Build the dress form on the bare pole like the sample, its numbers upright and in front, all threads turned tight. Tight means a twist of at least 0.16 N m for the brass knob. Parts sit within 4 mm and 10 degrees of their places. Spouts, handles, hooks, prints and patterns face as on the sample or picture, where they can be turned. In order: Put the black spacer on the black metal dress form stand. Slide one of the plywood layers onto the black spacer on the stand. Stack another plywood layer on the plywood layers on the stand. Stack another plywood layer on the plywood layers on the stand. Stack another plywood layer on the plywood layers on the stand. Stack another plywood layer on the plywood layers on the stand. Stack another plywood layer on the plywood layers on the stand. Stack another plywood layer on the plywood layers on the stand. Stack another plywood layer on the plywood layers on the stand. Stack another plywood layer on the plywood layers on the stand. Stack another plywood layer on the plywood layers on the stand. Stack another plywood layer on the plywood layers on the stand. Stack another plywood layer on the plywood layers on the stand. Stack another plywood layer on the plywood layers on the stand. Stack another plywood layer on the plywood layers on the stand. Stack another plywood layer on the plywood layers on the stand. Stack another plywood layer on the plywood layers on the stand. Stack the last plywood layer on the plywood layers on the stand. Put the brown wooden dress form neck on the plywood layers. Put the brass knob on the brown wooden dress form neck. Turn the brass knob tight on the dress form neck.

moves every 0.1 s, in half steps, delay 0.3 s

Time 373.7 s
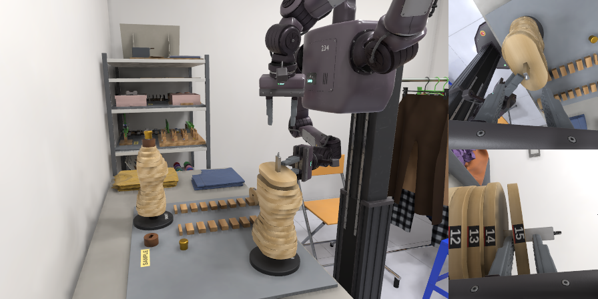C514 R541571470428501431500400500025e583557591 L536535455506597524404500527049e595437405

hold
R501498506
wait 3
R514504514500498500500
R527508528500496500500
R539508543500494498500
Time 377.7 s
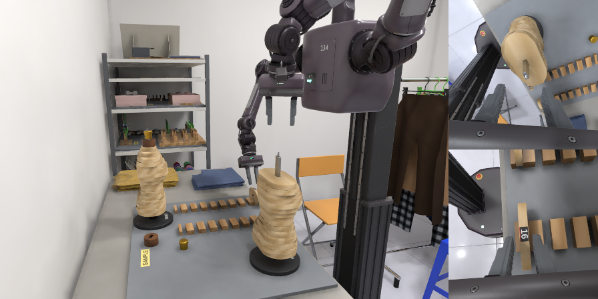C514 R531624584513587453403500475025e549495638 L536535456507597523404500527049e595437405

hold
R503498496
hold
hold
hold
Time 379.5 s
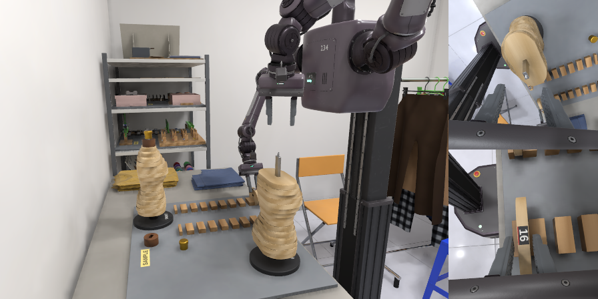C514 R531633583513587453403500475025e550505637 L536535456507597523404500527049e595437405

hold
hold
R502498500
hold
hold
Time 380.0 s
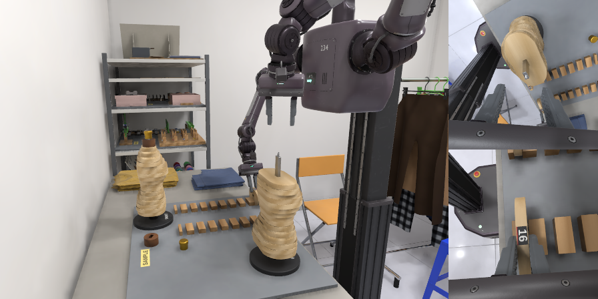C514 R531633583513587453403500475015e550505637 L536535456507597523404500527049e595437405

hold
R502484498
R502464498
R503438496
R501418490500500502500
R499414476499500506500
R495420461497500510500
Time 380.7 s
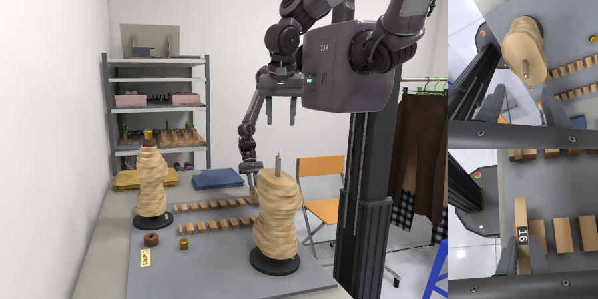C514 R531630583513587453403500475015e550502638 L536535456507597523404500527049e595437405

R489434444494498517500
R483446427493498525500
R477456414492498531500
R474462406492498533500
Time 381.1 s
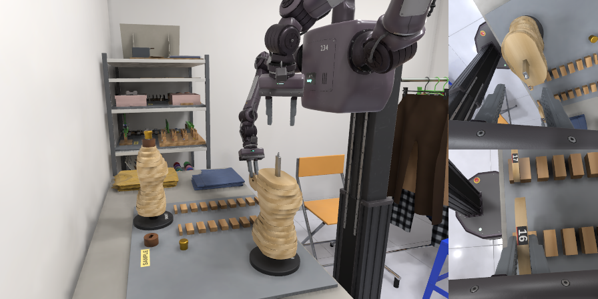C514 R530612578509587452403496475015e548484639 L536535456507597523404500527049e595437405

R473462402491498535500
R473462402491498535500
R475462402489498535500
R476462404489498535500
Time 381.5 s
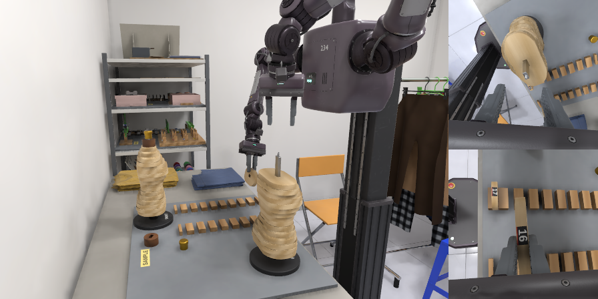C514 R525602560491585447407474474015e548483639 L536535455507597523404500527049e595437405

R480458407489500535500
R484454409489500535500
R490450412487500535500
R495444417488500533500
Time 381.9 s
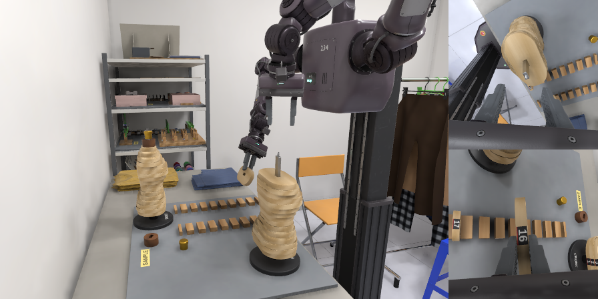C514 R518594538470575441418448475015e549495638 L536535455507597523404500527049e595437405

R502440422486500532500e518582472
R506436424486500532500
R512432427483500534500
R517428432482500532500
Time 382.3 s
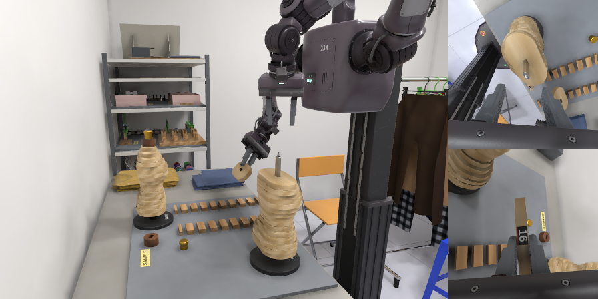C514 R515583518452560436434427481015e553513635 L536535455507597523404500527049e595437405

R521426434482502532500
R527428435484502532500
R533440434488502531500
R539452435490502529500
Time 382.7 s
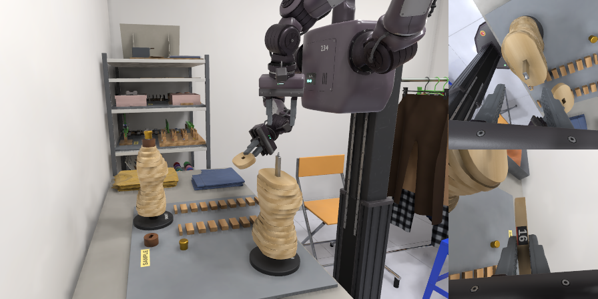C514 R517568502440538430454412491015e559531626 L536535455507597523404500527049e595437405

R549464432494502529500
R557476433498502528500
R561488435501504526500
R561498439503504523500
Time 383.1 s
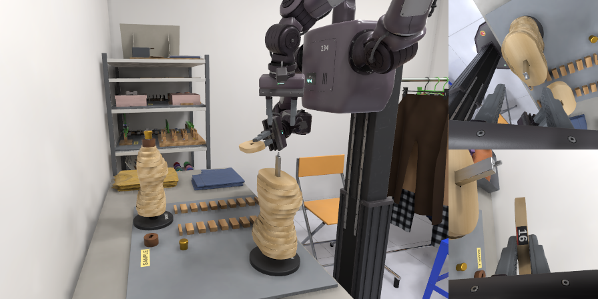C514 R523555487432516428475403501015e569547612 L536535455507597523404500527049e595437405

R548500456502502516500
R529500476503500510500
R513500492501500504500
R504500501
